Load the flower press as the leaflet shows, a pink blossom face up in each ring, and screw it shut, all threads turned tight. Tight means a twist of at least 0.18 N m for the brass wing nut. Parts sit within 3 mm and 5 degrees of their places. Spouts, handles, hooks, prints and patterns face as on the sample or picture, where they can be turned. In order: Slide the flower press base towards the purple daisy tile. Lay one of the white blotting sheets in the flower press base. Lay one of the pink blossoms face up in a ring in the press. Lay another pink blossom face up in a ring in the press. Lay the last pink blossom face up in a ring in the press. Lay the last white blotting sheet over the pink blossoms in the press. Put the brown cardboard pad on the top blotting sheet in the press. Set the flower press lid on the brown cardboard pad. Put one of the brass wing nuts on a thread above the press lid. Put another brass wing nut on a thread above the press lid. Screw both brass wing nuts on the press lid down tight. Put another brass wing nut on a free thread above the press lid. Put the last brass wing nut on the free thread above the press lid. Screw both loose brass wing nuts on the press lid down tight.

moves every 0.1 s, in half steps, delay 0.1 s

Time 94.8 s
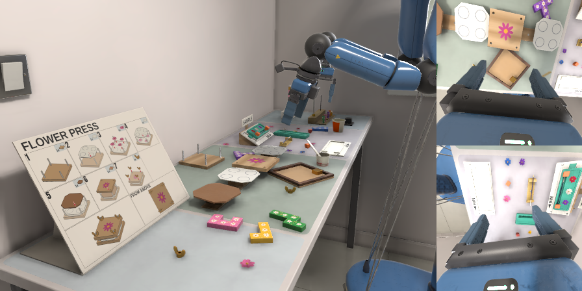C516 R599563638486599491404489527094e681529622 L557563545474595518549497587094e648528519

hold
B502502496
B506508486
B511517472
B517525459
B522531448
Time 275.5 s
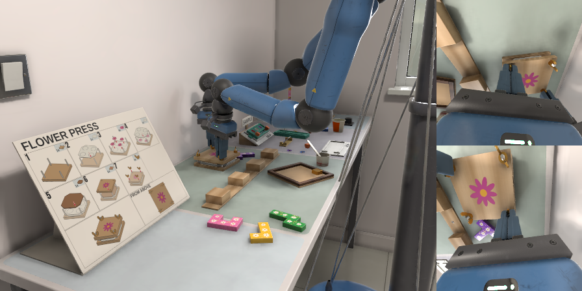C516 R493598595504599486411510544005e570530592 L501598561496599514431487572005e564550502

R500500500501546494500
R500500500501542494500 L500500502500496500500
R500500500501526496500
hold
hold
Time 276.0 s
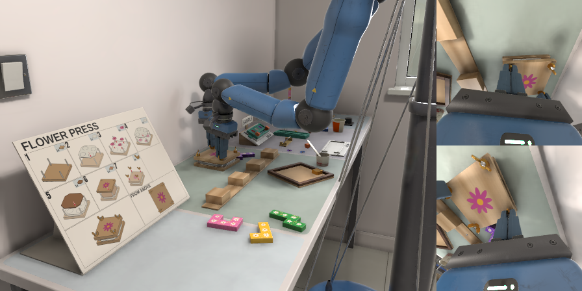C516 R493598595504599486431513571006e570530592 L501598561496599513426488566005e564550502

R499500498500488502510 L500500500502498500510
R499500498500478502515 L500500500502496499515
R500500498500484502500
hold
hold
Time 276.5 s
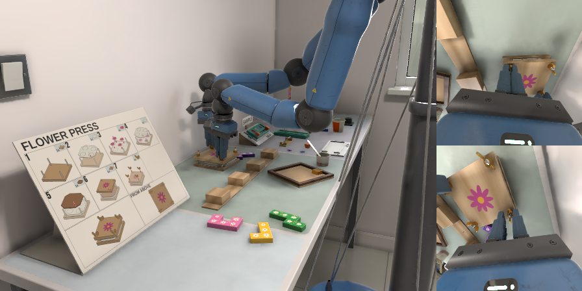C516 R493598595504599486424512564021e569530592 L501598561496599514424488564005e564550502

hold
hold
hold
hold
R500496500500498500500 L502498500500498500500
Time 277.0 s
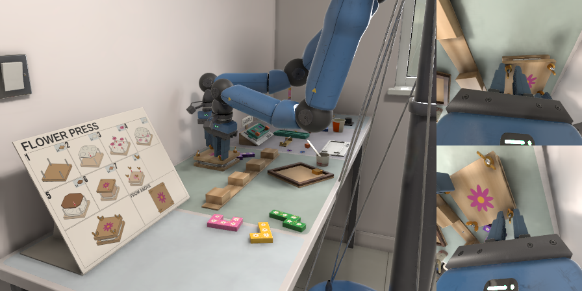C516 R493598595504599486424512564020e570530592 L501598562496599514424488564020e564550502

R501484502500486502500 L502484500500486498500
R501474502499470504500 L500474502501470496500
R502480500498440508500 L500480502502438492500
R500492500495412511500 L500492500503410486500
R500500500495400513500 L500498500504396484500
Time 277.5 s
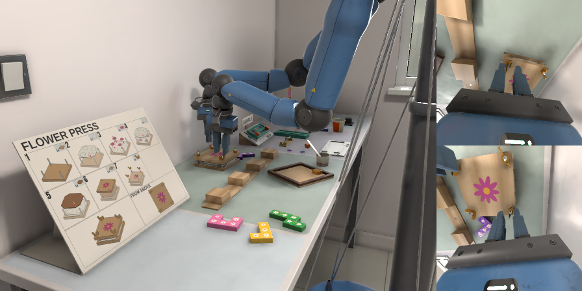C516 R493594595504599486406509534020e570531592 L501594562496599514406491533020e563550502

R500500500496398516500 L500500500504394484500
R500500500496396516500 L500500500504394484500
R500500500497396514500 L502500499504394484500
R502500500497398514500 L502500499504394484500
R500498498497398514500 L500500500503394486500
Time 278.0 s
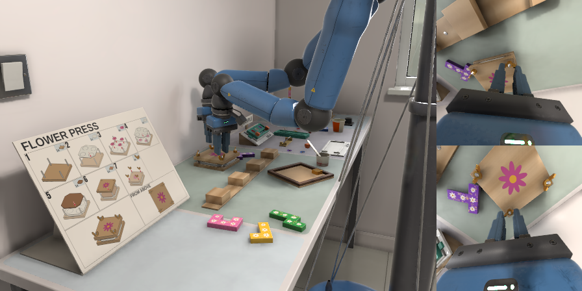C516 R493594595504599486420495441020e570531592 L501594562496599514422506438020e563550502

R500498498497396514500 L500500500503394486500
R500500500494396515500 L500500500504394484500
R500500500494398515500 L500500500506394485500
R502500500497398514500 L500498500506394485500
R502498500497398514500 L502498499504394484500
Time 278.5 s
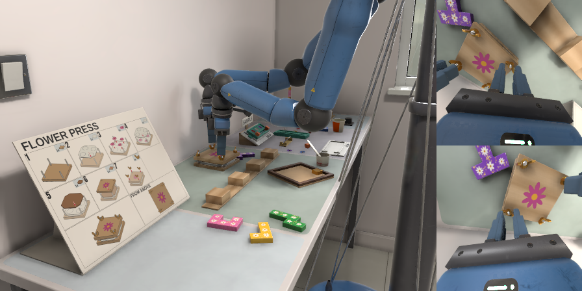C516 R493594595504599486506485401020e570531592 L501594562496599514513514402020e563550503

R500502500497402514500 L500502500503398486500
R500514500497424512500 L500514500502422490500
R500524500498452508497 L500526500502452492497
R500518500 L500520500
R500506500
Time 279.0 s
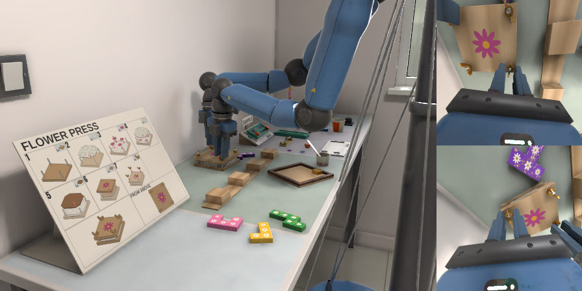C516 R494597595504599486569487429020e570530592 L501598562497599514575512435020e563550502

R500500500500504498500 L502500500500504502500
R500500500500508498500 L502498500500508502500
R500498500500506500497 L500498500500506502497
hold
R500500500500500500497 L500500500500500500497
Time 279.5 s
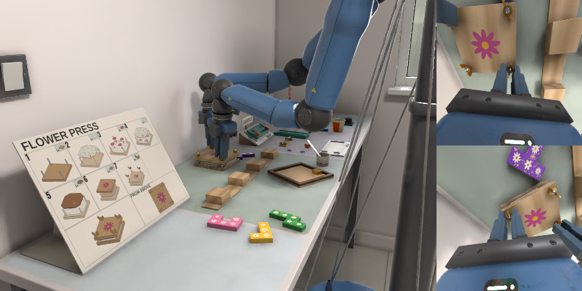C516 R493598595504599486566486426015e569530592 L501598562496599514572512432014e564550502

hold
R500498500500500500497 L500500500500500500497
hold
R502500500500500500497 L500500500500500500497
hold
